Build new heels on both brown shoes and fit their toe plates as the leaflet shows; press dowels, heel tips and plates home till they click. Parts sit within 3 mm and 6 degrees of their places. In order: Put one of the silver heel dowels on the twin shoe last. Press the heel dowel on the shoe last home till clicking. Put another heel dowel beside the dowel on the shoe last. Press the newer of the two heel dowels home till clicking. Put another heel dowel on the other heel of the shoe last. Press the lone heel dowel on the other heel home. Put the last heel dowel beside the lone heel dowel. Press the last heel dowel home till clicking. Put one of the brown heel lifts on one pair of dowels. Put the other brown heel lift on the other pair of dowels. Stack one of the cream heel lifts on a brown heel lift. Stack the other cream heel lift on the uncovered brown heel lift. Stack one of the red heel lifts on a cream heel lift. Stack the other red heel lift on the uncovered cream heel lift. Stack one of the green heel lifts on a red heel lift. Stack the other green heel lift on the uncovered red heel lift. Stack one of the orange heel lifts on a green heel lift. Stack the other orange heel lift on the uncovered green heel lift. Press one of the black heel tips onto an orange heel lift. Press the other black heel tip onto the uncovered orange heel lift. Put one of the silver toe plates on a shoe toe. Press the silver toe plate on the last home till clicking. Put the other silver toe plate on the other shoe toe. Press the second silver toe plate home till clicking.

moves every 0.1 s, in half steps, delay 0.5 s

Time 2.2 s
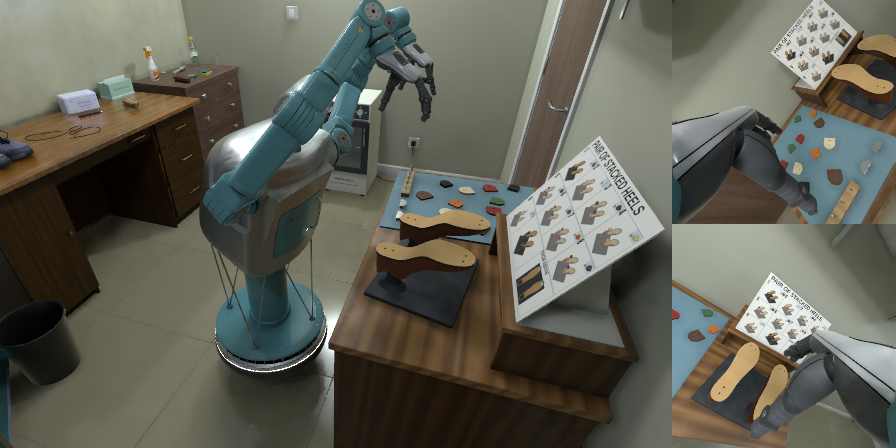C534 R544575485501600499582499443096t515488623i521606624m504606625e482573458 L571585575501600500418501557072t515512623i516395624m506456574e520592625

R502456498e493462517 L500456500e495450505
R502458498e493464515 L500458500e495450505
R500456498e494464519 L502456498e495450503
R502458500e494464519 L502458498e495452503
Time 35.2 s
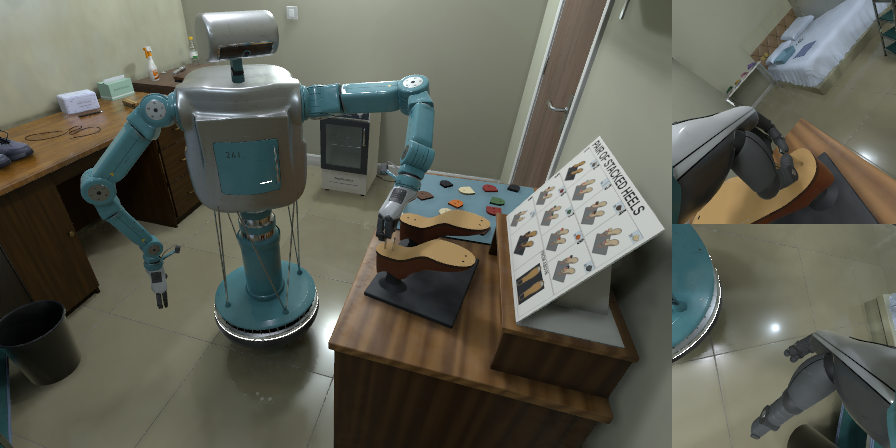C534 R337767527477586546521550416096t515488623i521606624m504606625e321645513 L535648449495599491550510586000t517466606i520446608m507456564e561582540

L502522502m500500502
L500528500
L500532500502500498500m500500501
L500536500
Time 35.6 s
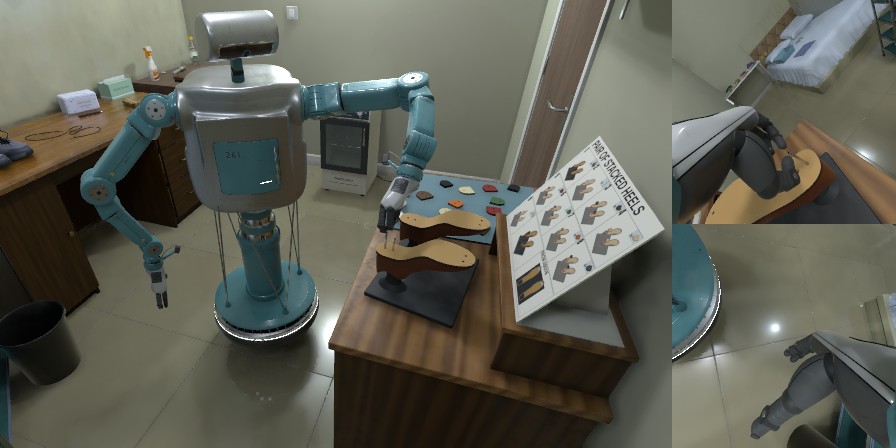C534 R337766527477586546521550416096t515488623i521606624m504606625e321645513 L537643451496600492550509586006t517468606i519439608m507456570e562580543

L500538500i499498504
L502530502i498497505
Li498495507
L504514509i497493508
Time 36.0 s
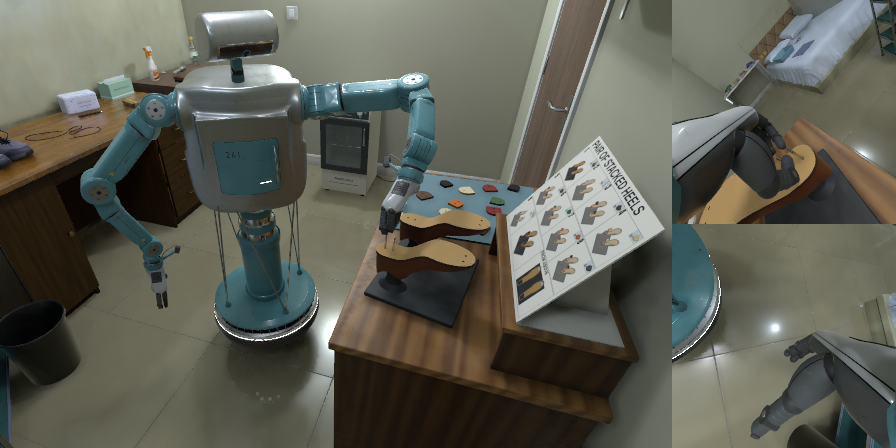C534 R337766527477586546521550416096t515488623i521606624m504606625e321645513 L537645452496600492550509586004t517467606i519440606m506456573e562582544

L506502511i497492509
L506490511i497491508
L505482507i498493506
L502484502
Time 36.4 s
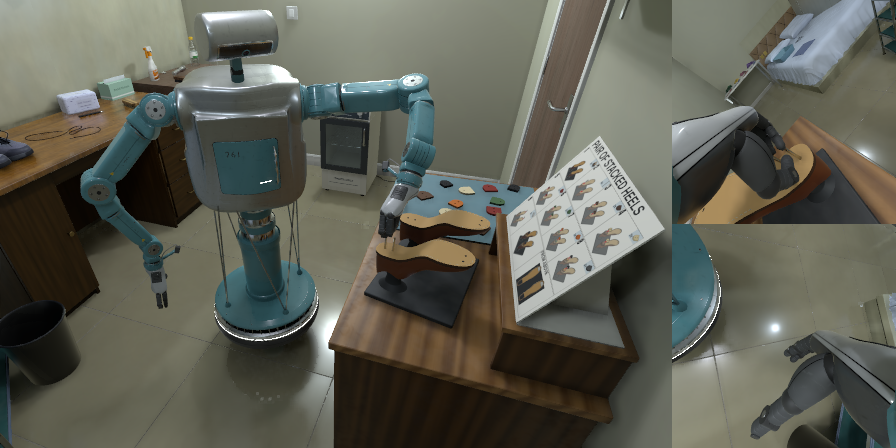C534 R337767527477586546521550416096t515488623i521606624m504606625e321645513 L537648451496600492550509586002t517467606i519443603m506457574e562582542

L500490500500500500500i500501499
L500498500i501504496
Li501505496
hold
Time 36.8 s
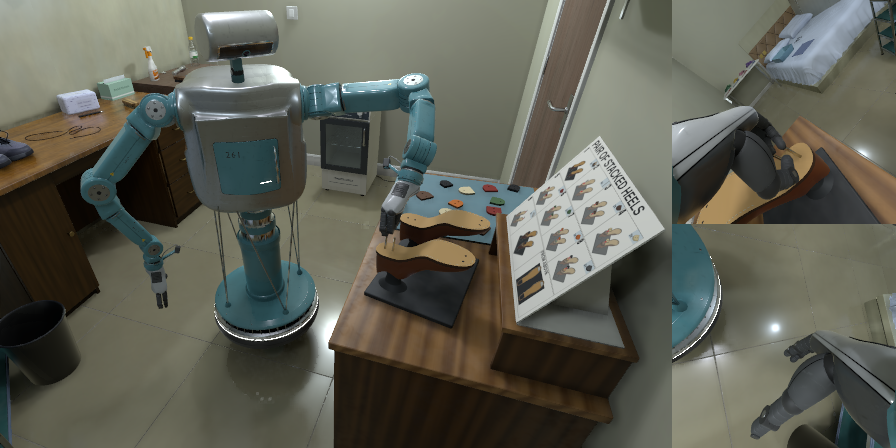C534 R337767527477586546521550416096t515488623i521606624m504606625e321645513 L538646453496600493550508586005t517467606i518438610m506457574e562582544

L500498500
L500492500i500501499
L505482519500498500500
L514474555500494500500
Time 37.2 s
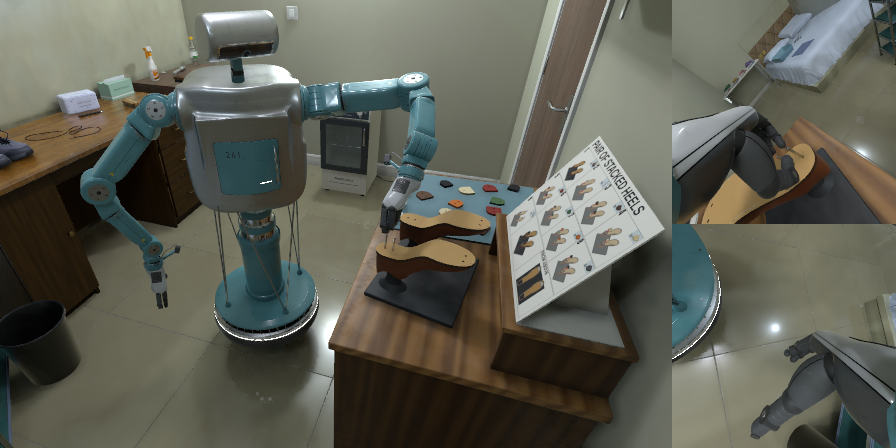C534 R337766527477586546521550416096t515488623i521606624m504606625e321645513 L538644453496600493550508586006t517467606i517435611m506457574e562581545

L525474594500490500500
L533482618500488500500
L535492628500486500500
L535498630500482502500e470636629
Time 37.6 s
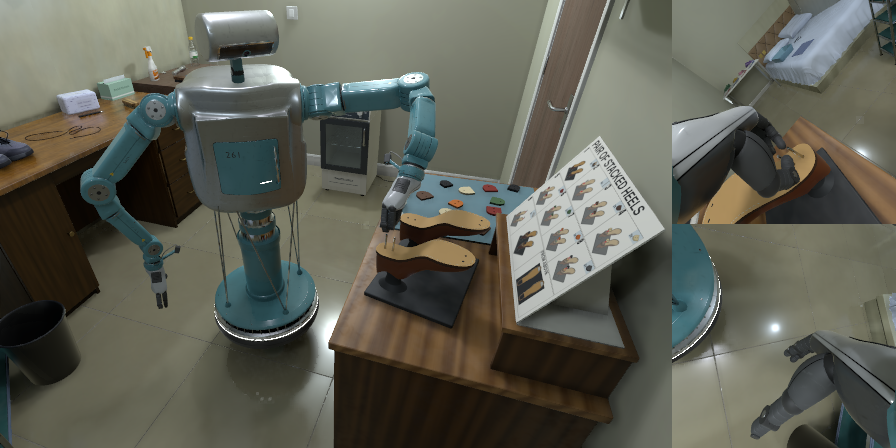C534 R337766527477586546521550416096t515488623i521606624m504606625e321645513 L538643453496600494550507586005t517467606i518438608m506457574e562581545

L535502632500480500500e450624619
L538508635502478500500
L538512635502478500500
L537522633502476500500
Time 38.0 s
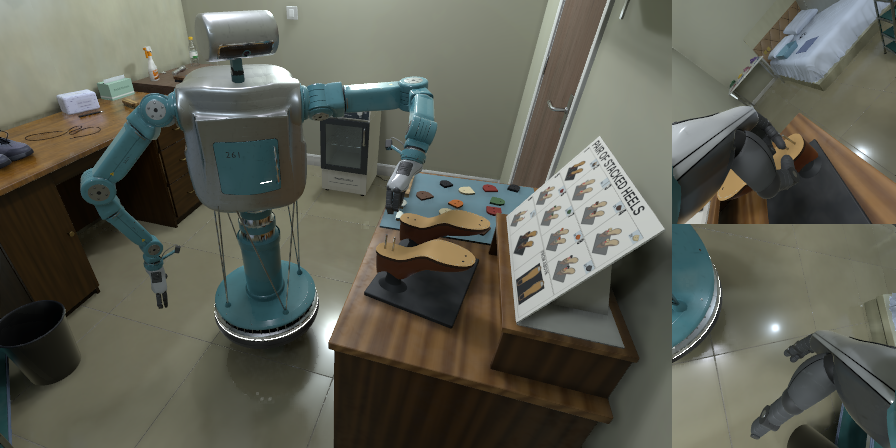C534 R337766527477586546521550416096t515488623i521606624m504606625e321645513 L543638470497600493544508589005t517467606i518438608m506457574e565590565

L537530631502476500500
L537536631502476500500e402542580
L535540628502476500500
L535544628502476500500
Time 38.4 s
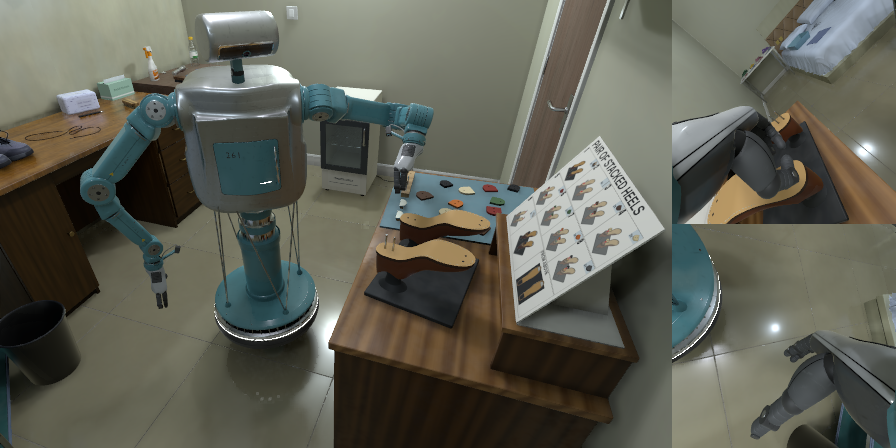C534 R337766527477586546521550416096t515488623i521606624m504606625e321645513 L550638496498600490532510594005t517467606i518438608m506457574e556616590

L535546628502476500500
L536548627502478500500
L536548627502480500500
L536546627502480500500
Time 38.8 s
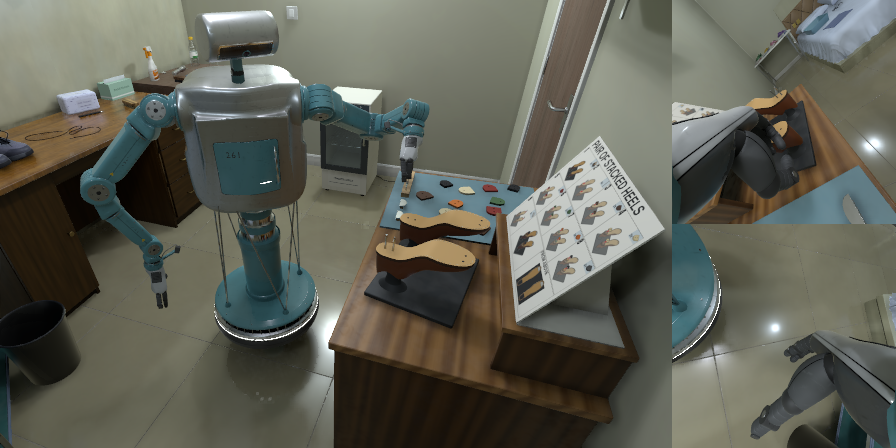C534 R337766527477586546521550416096t515488623i521606624m504606625e321645513 L558644523499599489515511598005t517467606i518438608m506457574e536631608

L536546627500482498500
L536546627500484498500
L530540611502486500500
L522530581502490500500
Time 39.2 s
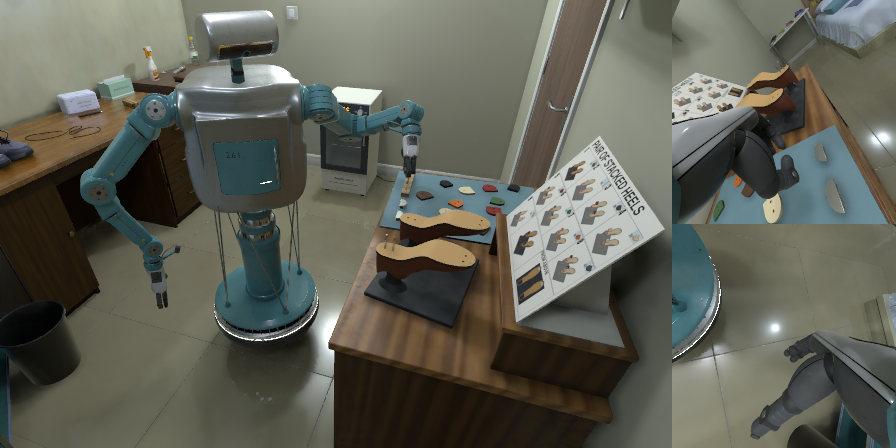C534 R337767527477586546521550416096t515488623i521606624m504606625e321645513 L566653549500599489498511599005t517467606i518438608m506457574e517635618

L514516547
L506506521
hold
L500500500
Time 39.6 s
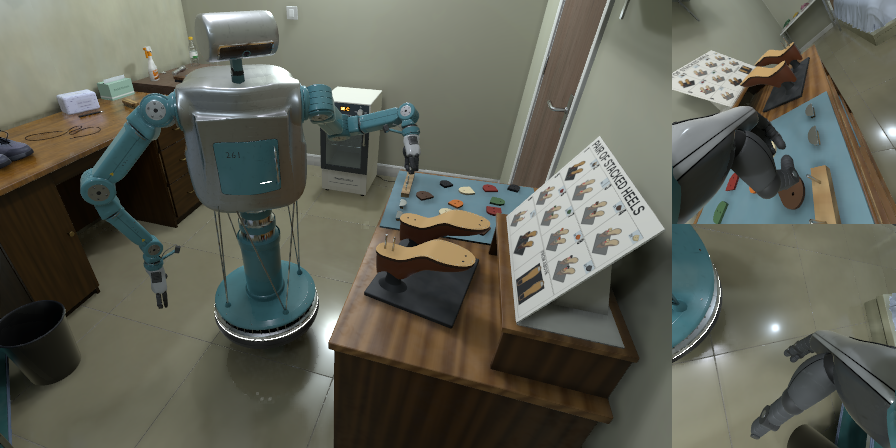C534 R337767527477586546521550416096t515488623i521606624m504606625e321645513 L573663575502599489485512598005t517467606i518438608m506457574e506636622

hold
hold
hold
hold
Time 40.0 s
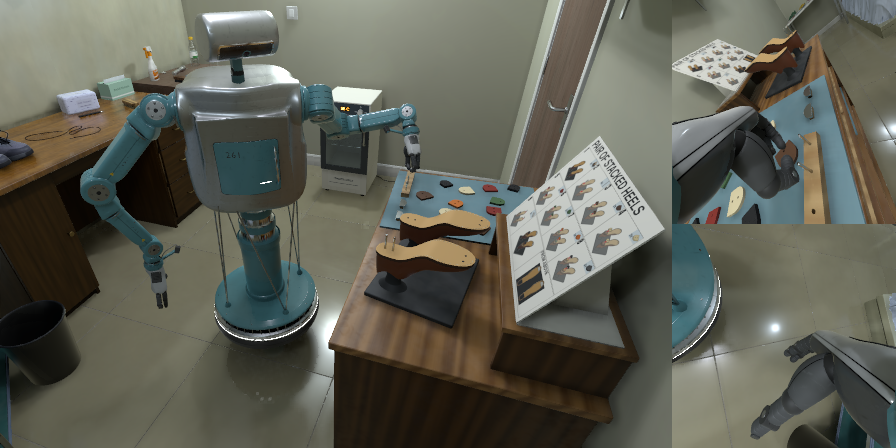C534 R337766527477586546521550416096t515488623i521606624m504606625e321645513 L576667587502599489481511598005t517467606i518438608m506457574e506635622

L500516500
L500532500
L500540500
L500540500
L500534500
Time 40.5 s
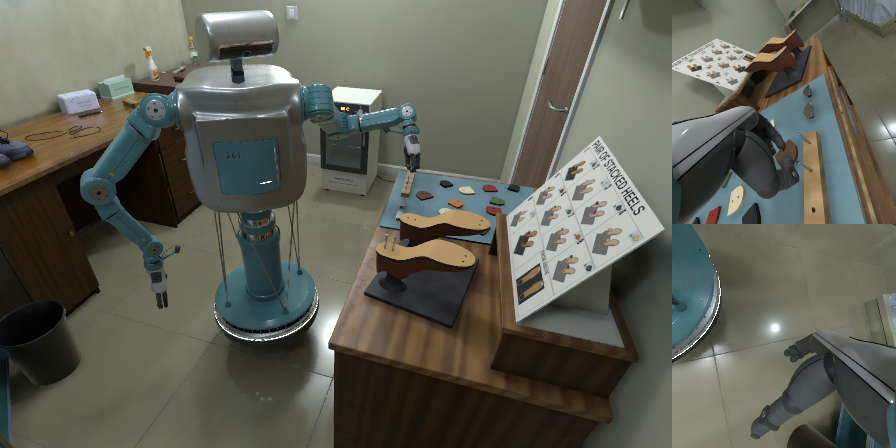C534 R337766527477586546521550416096t515488623i521606624m504606625e321645513 L576667587502599489481511598005t517467606i518438608m506457574e506635622

L500524500
L500512500
hold
hold
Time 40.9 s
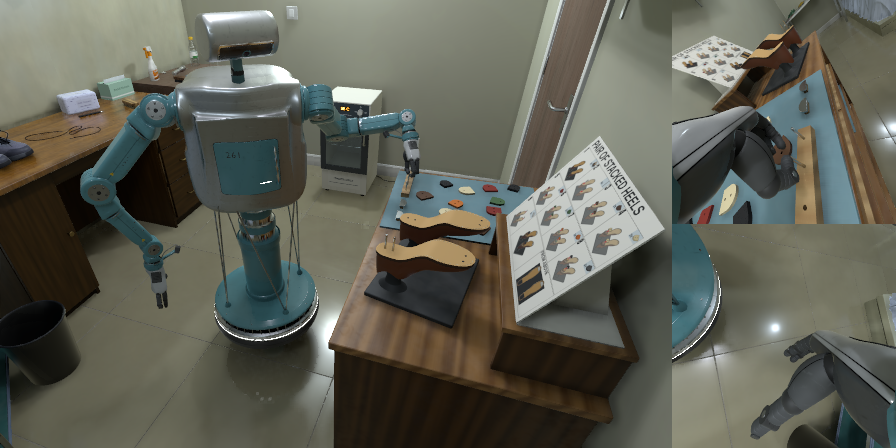C534 R337766527477586546521550416096t515488623i521606624m504606625e321645513 L576673587502599489481511598005t517467606i518438608m506457574e505637621

Lt500498500i500503500
Lt500496500i500505500
hold
Li501505500
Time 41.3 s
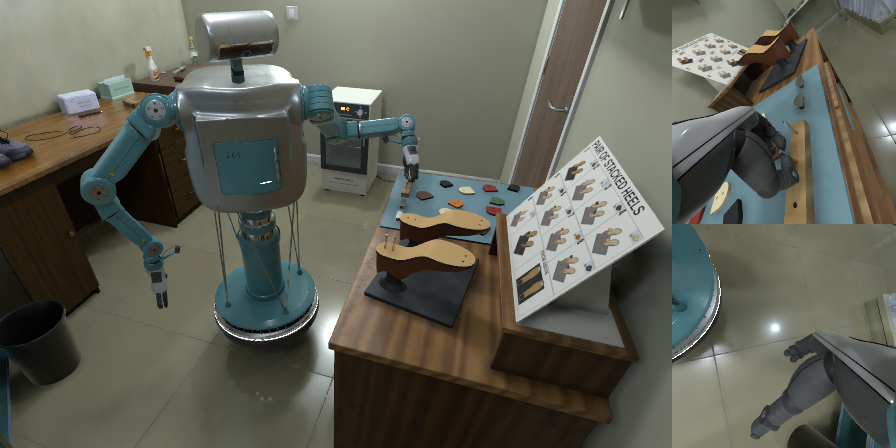C534 R337766527477586546521550416096t515488623i521606624m504606625e321645513 L576678587502599489481511598005t517467606i518438608m506457574e504639620

Li501505500
Lt501503500i501505500
Lt500502499i500501499
Lt500499499i500501498m500500498
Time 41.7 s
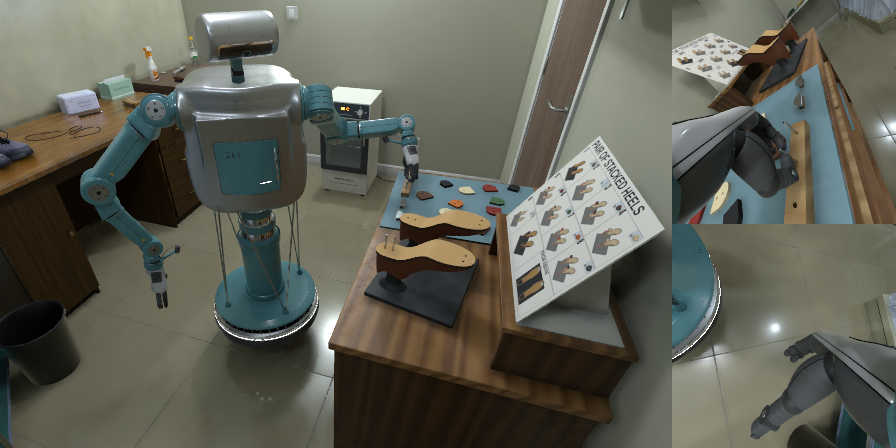C534 R337766527477586546521550416096t515488623i521606624m504606625e321645513 L576678587502599489481511598001t517465606i518441608m506457574e504639620

Lt500496499i500502498m500500497
Lm500500497
Lm500500497
Li500502499m500500497
